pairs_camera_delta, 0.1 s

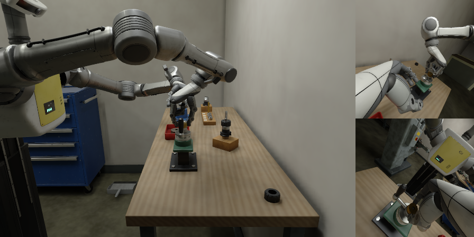R 18 16 854, 3 96 28, -99 6 -11, 14, tips 15 29 134, 17 73 135, 7 47 74, -11 45 65. L -11 -62 1021, -39 76 -52, -87 -11 48, 47, tips 13 -19 134, 26 -82 135, 6 -83 135, -11 -43 71. Camera 413, -3 -96 -28

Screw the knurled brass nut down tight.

R: position x=+0 y=+0 z=+0 rotation rx=-0.6 ry=-15.9 rz=-4.5 grip=-14 thumb thumb_x=+2 thumb_y=+18 thumb_z=-5 index index_x=+2 index_y=-15 index_z=-4 middle middle_x=+0 middle_y=+1 middle_z=-1 ring ring_x=+0 ring_y=+0 ring_z=-1 | L: position x=+0 y=+0 z=+0 rotation rx=+0.1 ry=+0.0 rz=+0.0 grip=-1 thumb thumb_x=+0 thumb_y=+0 thumb_z=+0 index index_x=-1 index_y=+0 index_z=+0 middle middle_x=+0 middle_y=+0 middle_z=+0 ring ring_x=+0 ring_y=+0 ring_z=-1
